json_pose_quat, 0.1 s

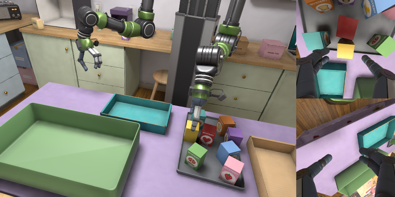R 477 -330 148, 19 42 -89, -4 91 42, 65, tips 0 -42 141, 12 40 142, -12 40 142. L 536 227 110, 0 0 -100, 97 24 0, 81, tips 0 50 146, 12 -48 147, -12 -49 147. Base. Camera 1125 312 577, -74 -36 -57, -47 88 6
{"right": {"position": [0.477, -0.330, 0.148], "rotation": [0.099, 0.003, 0.971, 0.217], "gripper": 0.065, "thumb": [0.000, -0.042, 0.141], "index": [0.012, 0.040, 0.142], "middle": [-0.012, 0.040, 0.142]}, "left": {"position": [0.536, 0.227, 0.110], "rotation": [0.002, 0.618, 0.786, -0.001], "gripper": 0.081, "thumb": [0.000, 0.050, 0.146], "index": [0.012, -0.048, 0.147], "middle": [-0.012, -0.049, 0.147]}, "base": [0.000, 0.000, 0.000]}

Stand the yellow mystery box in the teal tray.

{"right": {"gripper": 0.064, "middle": [-0.012, 0.041, 0.142]}, "left": {"position": [0.536, 0.226, 0.109], "gripper": 0.075, "thumb": [0.000, 0.047, 0.146], "index": [0.012, -0.047, 0.147], "middle": [-0.012, -0.047, 0.147]}}
